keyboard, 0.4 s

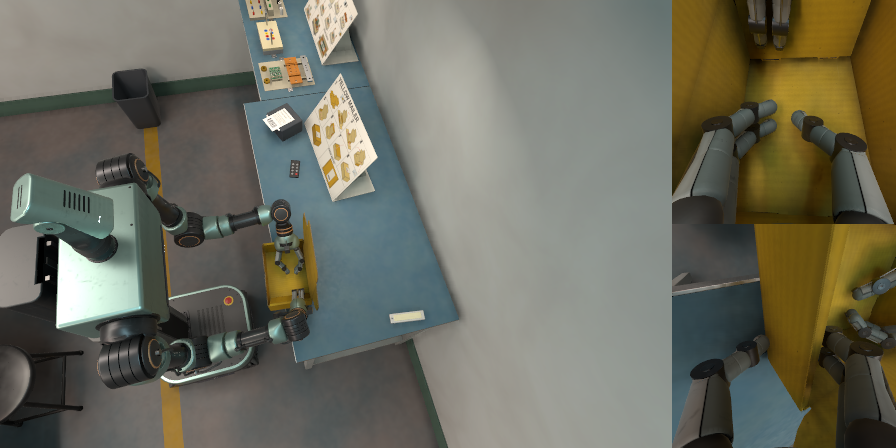R -15 1339 301, 4 87 50, -20 -48 85, 36, tips 0 -24 145, 12 30 147, -12 28 147. L -55 1342 422, 17 71 -68, -98 9 -15, 15, tips 0 17 146, 12 -15 147, -12 -15 147. Base. Camera 2167, 7 91 42, 100 -8 0

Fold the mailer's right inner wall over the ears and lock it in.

R> d1 r4 s5 i9 q2 j1 x29 thumb 0 19 -8 index 0 -14 -4 middle 0 -15 -5 L> z5
